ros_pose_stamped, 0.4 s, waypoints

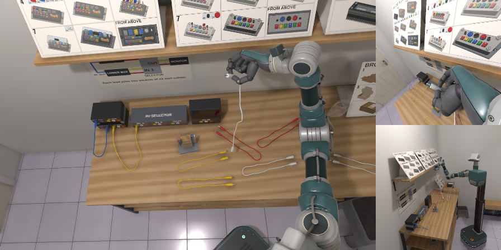R 535 -315 592, 24 73 -65, 95 -32 -1, 0, tips 18 35 106, 19 55 108, 7 45 63, -10 43 56, -22 42 51. Base. Camera 227 49 1276, 37 -21 -91, -66 -74 -10
pose: {position: {x: 0.5350, y: -0.3145, z: 0.5917}, orientation: {x: -0.737, y: -0.529, z: -0.340, w: 0.249}}
gripper: {position: 0.0000}
thumb: {thumb_x: 0.0180, thumb_y: 0.0353, thumb_z: 0.1059}
index: {index_x: 0.0186, index_y: 0.0554, index_z: 0.1079}
middle: {middle_x: 0.0066, middle_y: 0.0449, middle_z: 0.0628}
ring: {ring_x: -0.0097, ring_y: 0.0426, ring_z: 0.0556}
little: {little_x: -0.0218, little_y: 0.0416, little_z: 0.0510}
base: {forward: 0.0000, left: 0.0000, turn_left: 0.000}

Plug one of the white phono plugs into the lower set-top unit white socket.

pose: {position: {x: 0.5206, y: -0.2559, z: 0.6555}, orientation: {x: -0.693, y: -0.560, z: -0.352, w: 0.287}}
thumb: {thumb_x: 0.0200, thumb_y: 0.0474, thumb_z: 0.1000}
index: {index_x: 0.0206, index_y: 0.0436, index_z: 0.1006}
middle: {middle_x: 0.0066, middle_y: 0.0450, middle_z: 0.0627}
ring: {ring_x: -0.0098, ring_y: 0.0421, ring_z: 0.0560}
little: {little_x: -0.0211, little_y: 0.0408, little_z: 0.0519}
base: {forward: -0.0001, left: -0.0001, turn_left: 0.000}
